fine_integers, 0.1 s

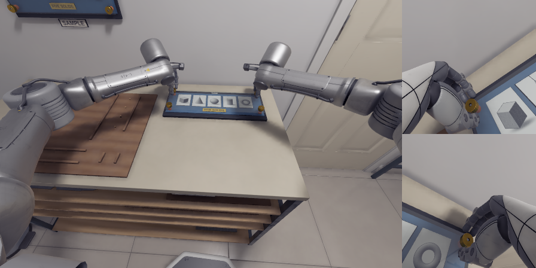R 824 -172 48, 0 -1 -100, 99 -14 0, 30, tips 15 28 134, 25 74 136, 7 74 135, -10 44 71. L 804 212 48, -1 -1 -100, -100 -4 1, 29, tips 15 -28 134, 26 -74 135, 7 -74 135, -11 -44 71. Base. Camera 135 9 508, 66 7 -75, 11 -99 0
82377,-17158,4785,23677,20489,-139,2962,1483,2788,13414,2523,7384,13565,682,7355,13548,-1046,4372,7141,80412,21158,4811,22613,-21620,59,2920,1488,-2813,13404,2614,-7354,13521,670,-7353,13521,-1083,-4363,7076,0,0,0

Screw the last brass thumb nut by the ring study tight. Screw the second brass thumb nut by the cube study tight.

82398,-17308,4835,18678,25237,44,2948,1451,2753,13408,2522,7417,13530,679,7346,13551,-1044,4373,7119,80559,20982,4803,26915,-16068,-24,2872,1537,-2872,13365,2612,-7314,13516,668,-7298,13508,-1083,-4370,7032,-5,7,0
